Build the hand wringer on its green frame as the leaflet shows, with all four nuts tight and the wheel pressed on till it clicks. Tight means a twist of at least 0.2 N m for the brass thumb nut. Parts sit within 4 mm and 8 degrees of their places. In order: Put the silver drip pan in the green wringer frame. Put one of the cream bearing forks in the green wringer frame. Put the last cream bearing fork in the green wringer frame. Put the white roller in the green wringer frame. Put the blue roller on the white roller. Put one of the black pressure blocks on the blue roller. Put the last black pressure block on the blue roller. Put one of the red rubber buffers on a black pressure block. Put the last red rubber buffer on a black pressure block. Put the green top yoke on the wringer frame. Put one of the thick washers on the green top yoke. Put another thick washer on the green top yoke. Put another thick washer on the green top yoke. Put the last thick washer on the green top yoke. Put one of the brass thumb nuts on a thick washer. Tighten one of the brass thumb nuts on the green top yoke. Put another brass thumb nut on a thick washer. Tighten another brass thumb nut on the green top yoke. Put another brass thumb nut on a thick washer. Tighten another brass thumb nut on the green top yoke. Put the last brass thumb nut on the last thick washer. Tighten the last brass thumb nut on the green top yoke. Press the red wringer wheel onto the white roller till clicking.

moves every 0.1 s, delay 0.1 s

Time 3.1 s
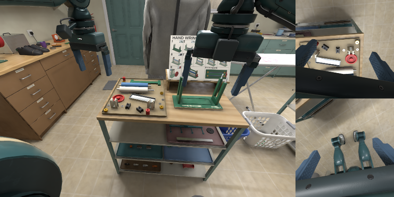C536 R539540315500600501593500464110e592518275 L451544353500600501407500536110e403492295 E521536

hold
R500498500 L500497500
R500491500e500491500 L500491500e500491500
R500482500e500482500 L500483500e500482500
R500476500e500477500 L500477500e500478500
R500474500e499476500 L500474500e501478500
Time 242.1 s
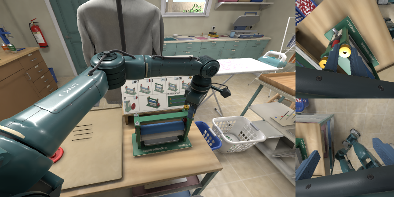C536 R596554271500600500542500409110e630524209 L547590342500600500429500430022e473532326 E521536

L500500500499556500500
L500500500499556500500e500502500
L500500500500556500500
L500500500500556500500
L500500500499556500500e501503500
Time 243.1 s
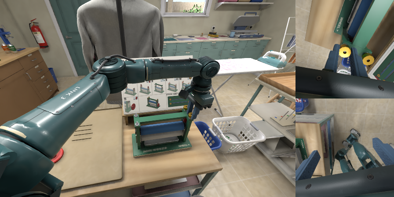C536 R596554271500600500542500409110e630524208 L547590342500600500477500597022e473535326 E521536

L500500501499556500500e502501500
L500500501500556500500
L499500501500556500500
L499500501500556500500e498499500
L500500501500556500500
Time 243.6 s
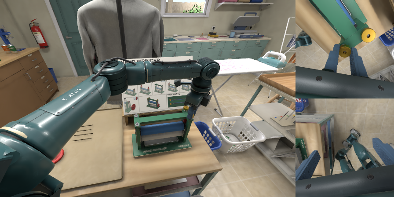C536 R596555271500600500542500409110e630524208 L547591342499600500574500567022e473537326 E521536

L500500501500556500500
L500500501500556500500
L500500501500556500500e499498500
L500500501500556500500
L500500501500553500500
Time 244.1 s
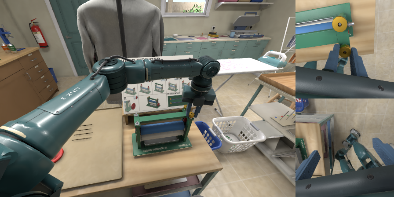C536 R596554271500600500542500409110e630524209 L547590342500600501598500479022e473536327 E521536

L500500500500534500500
L500500500500513500500
hold
hold
hold
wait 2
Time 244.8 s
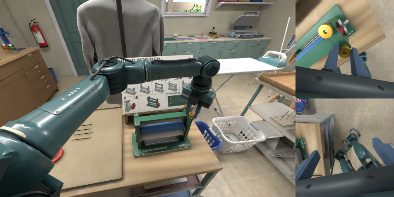C536 R596553271500600500542500409110e630524209 L547590342500600501575500434024e473536327 E521536

L500500500500500500515
L500500500500500500508
hold
hold
hold
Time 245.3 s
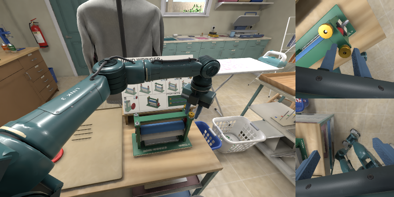C536 R596553271500600500542500409110e630524209 L547590342500600501575500434032e473536327 E521536

hold
Re501495498 L500489500e500490499
L500476500
L500466500
L500464500
L500467500
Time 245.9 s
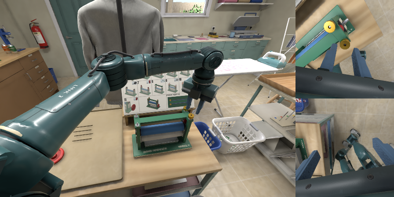C536 R597555271501600500542500409110e630525208 L547581342500600501575500434032e473533326 E521536

L500477500
L500489500
L500497500
hold
hold
B499502500
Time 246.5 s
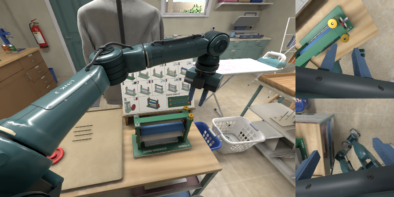C536 R596555271500600500542500409110e630525208 L547572342500600501575500434032e474528325 E521536

B495508500
B490517500
B486524501
B484527501
B485527500
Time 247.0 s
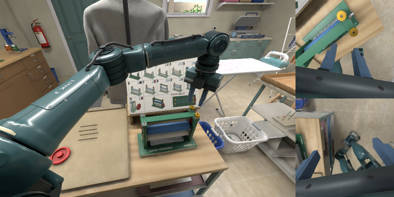C536 R596555271500600500542500409110e632525208 L547572342500600501575500434032e476528326 E521536

B487523500
B491516500
hold
hold
hold
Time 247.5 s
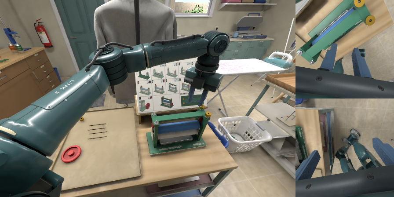C536 R597555271501600500542500409110e630525208 L547572342501600501575500434032e474528325 E521536

hold
hold
hold
hold
hold
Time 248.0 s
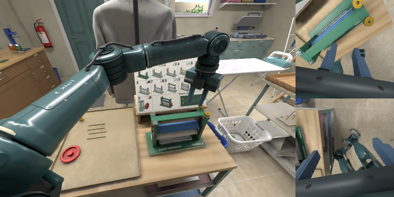C536 R596555271500600500542500409110e630525208 L547573342500600501575500434032e474528325 E521536

R500502500 L500502500
R500506500e500506500 L500506500e500506500
R500507500e500508500 L500507500e500508500
hold
hold
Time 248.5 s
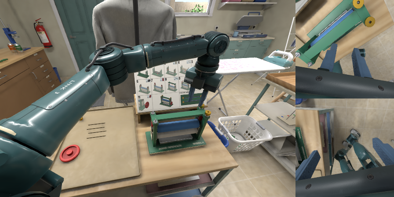C536 R596555271500600500542500409110e630525208 L547573342500600501575500434032e474528325 E521536

hold
hold
L488503503500494500509
L474506506500487500500
L459508511500479500500
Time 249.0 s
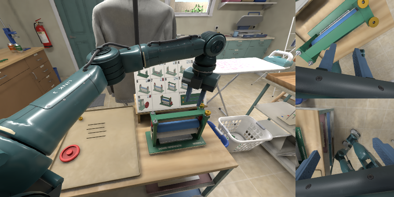C536 R596555271500600500542500409110e629525208 L543573343500600501579500439040e472529326 E521536

L448510513500473500500e448503510
L441511514499470500500
L439512515499470500500
L440514515500470500500
L441516515500470501500
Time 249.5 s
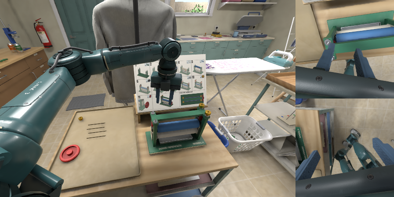C536 R596555271500600500542500409110e630525208 L513579351501600501599499487041e444532330 E521536

L442519515499470501500e450509490
L442521514499470500500e453506487
L442522514500470500500
L442522515500470500500
L442522515500471500500
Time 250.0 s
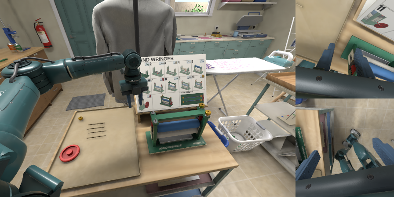C536 R596555271500600500542500409110e630525208 L481590359500600501590499543041e417537325 E521536

L442522515500471501500
L442522515500470501500
L442522515500470500500
L442522515500471500500e477504481
L442522514500471500500e480501482
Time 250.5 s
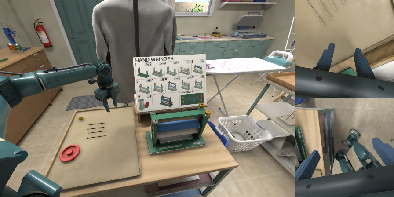C536 R596555271500600500542500409110e630525208 L452601366500600500557500582041e398542314 E521536

L443522514500470500500
L442522515500470500500
L442522515500470500500
L443522515500471501500
L445521515500472501500
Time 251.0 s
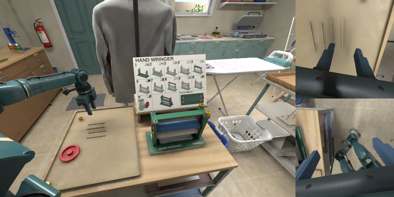C536 R596555271500600500542500409110e630525208 L420614374501600500504500600041e391545306 E521536

L449519514500474500500
L460515511501479500500
L471511507501485501500
L482507505500491500500
L489504504500494500500
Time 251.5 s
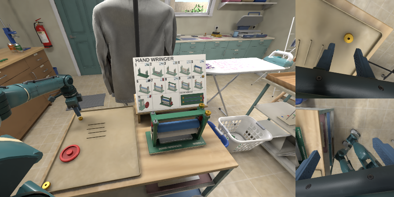C536 R596555271500600500542500409110e630525208 L394623381500600500459500591041e393549308 E521536

L494502502
hold
hold
hold
hold
L501509500e503500504
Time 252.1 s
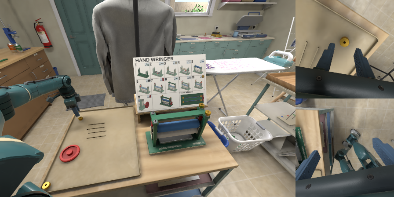C536 R596555271500600500542500409110e630525208 L392624381500600500456500590041e394549309 E521536

L501518500
L501521501
L500520500
L501518500
L500515500
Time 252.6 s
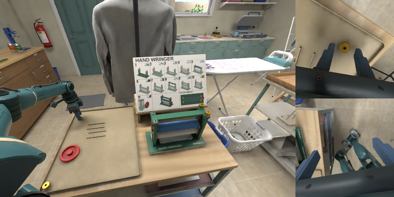C536 R596555271500600500542500409110e630525208 L392633381500600500456500590041e396552311 E521536

L500509500
hold
hold
L500499500500500500460
hold
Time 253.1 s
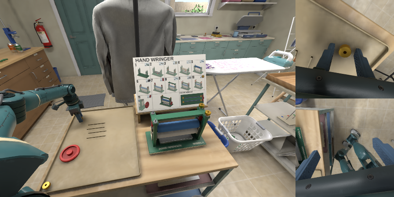C536 R596555271500600500542500409110e630525208 L392637381500600500456500590041e398554312 E521536

hold
hold
hold
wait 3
L500487500
L504474499500498500500
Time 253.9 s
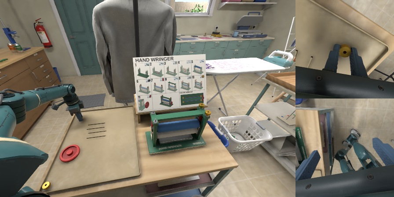C536 R596555271500600500542500409110e630525208 L392637381500600500456500590022e398554311 E521536

L519469494500490500500
L535470489500481500500
L547472486499475500500
L554474484499471500500e494488495
L557474483499470500500e498490498
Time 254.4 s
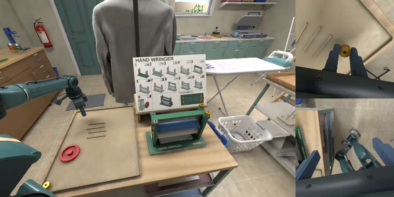C536 R596555271500600500542500409110e630525208 L406621377500600501435500576022e391547306 E521536

L558474483499470500500e503492504
L557474483500469500500
L557475483500469500500
L557475483499470499500
L558474483499470499500
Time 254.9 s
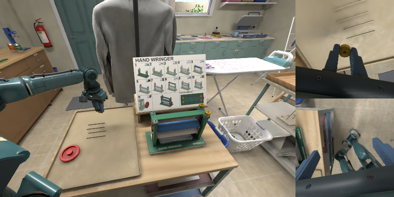C536 R596555271500600500542500409110e630525208 L437607368499600501404499528022e392543308 E521536

L557474483500469500500e521492519
L556474484500469500500e526490520
L556475484500469500500e528490520
L557475483500470500500e533491521
L557474484500469500500e537488520
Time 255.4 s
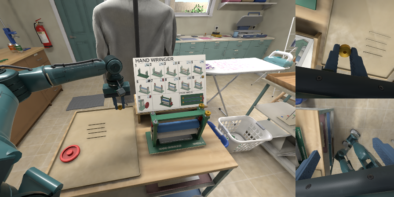C536 R596556271501600500542500409110e630525208 L468593359499600500404500471022e405539319 E521536

L555475484500469499500
L552478485500471499500
L548481486500474499500
L538490489500480500500
L527498492500486500500
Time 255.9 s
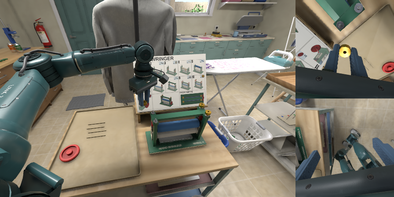C536 R596555271500600500542500409110e630525208 L498580350500600500433500426022e426532328 E521536

L514501496500492500500
hold
hold
hold
L501507500500500499500
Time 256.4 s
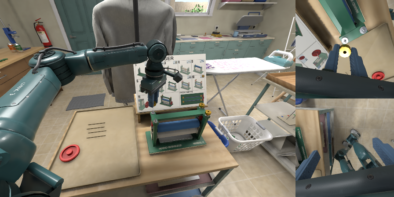C536 R596555271500600500542500409110e630525208 L505579348499600500444500417022e433532329 E521536

L501513500500499499500
L500514500
L500512500
L500510499
L500508500e499501500
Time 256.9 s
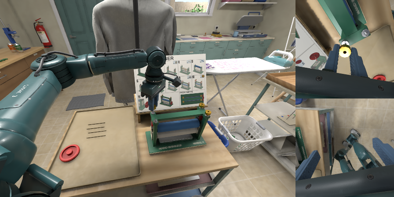C536 R596555271500600500542500409110e630525208 L505584348500600500445500417022e433534329 E521536

L500504500e500498500
hold
hold
hold
hold
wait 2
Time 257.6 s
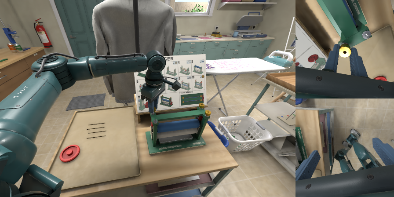C536 R596555271500600500542500409110e630525208 L505588348500600500444500417022e432535329 E521536

L500499500
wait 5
L500503500
L500506500
hold
hold
L501500500
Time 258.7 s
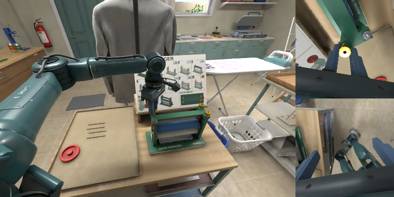C536 R596555271500600500542500409110e630525208 L505589348500600500445500417022e432536329 E521536

hold
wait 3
L501500500500524499500
L501500500500548499500
L501500500500556500500e500501500
L501500500500557500500
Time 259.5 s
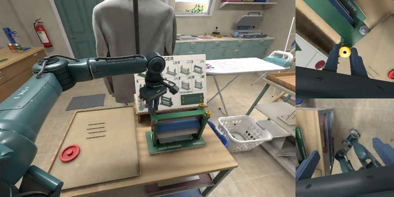C536 R596555271500600500542500409110e630525208 L505589348500600500419500441022e432537329 E521536

L501500500499557500500
L501500500499557500500e500501500
L501500500500557500500
L501500500500557500500
L501500500499557500500e501499500
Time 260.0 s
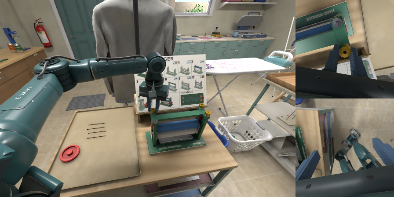C536 R596555271501600500542500409110e630525208 L505589348500600500410500543022e433537330 E521536

L501500500500558500500
L500500500500558500500
L500500500500557500500
L500500500500557500500e500499500
L500500500500557500500
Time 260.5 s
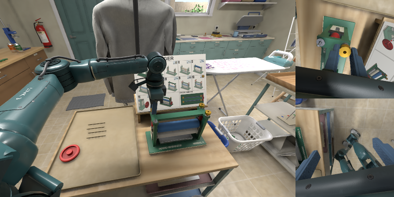C536 R596555271500600500542500409110e630525208 L505589348500600500496500600022e433538330 E521536

L500500500500557500500
L500500500499557500500
L500500501500557500500e500500500
L500500501500557500500
L500500501500557500500
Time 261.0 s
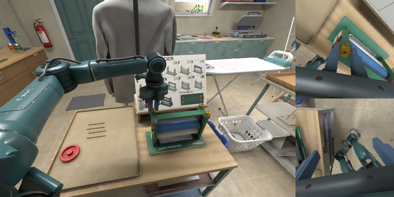C536 R596555271500600500542500409110e630525208 L505589348500600500586500550022e433538330 E521536

L500500501500557500500e500500500
L500500501500557500500
L500500501500557500500e500499500
L501500501500557500500
L501500501500554500500
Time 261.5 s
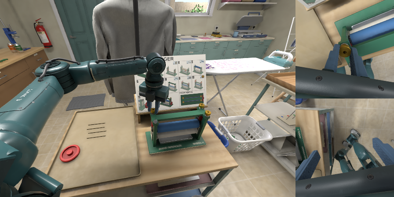C536 R596555271500600500542500409110e630525208 L505589348500600500590500457022e432539330 E521536

L501500501500534500500
hold
hold
L501500501500500500500
hold
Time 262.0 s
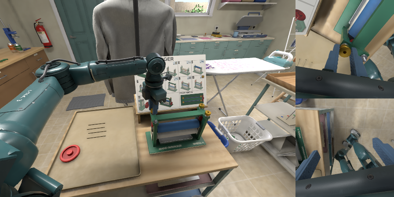C536 R597556271500600500542500409110e630525208 L505590348500600500548500412022e432540330 E521536

hold
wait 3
L501500501500499500515
L501500501500499500508
hold
hold
